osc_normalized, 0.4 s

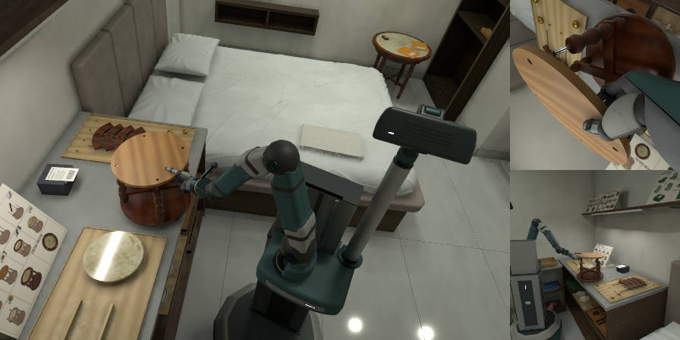R -26 -560 1054, 0 -97 26, -22 -26 -94, 9, tips 14 42 123, 24 67 125, 6 65 125. Base. Camera 744 46 2048, -67 -23 -71, -42 90 11

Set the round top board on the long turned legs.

[0.051, 0.015, 0.003, 0.009, 0.003, 0.026, 1.00, 0.000, 0.000, 0.000, 0.000, 0.000, 0.000, 0.000, 0.000, 0.000, 0.000, 0.000, 0.000]
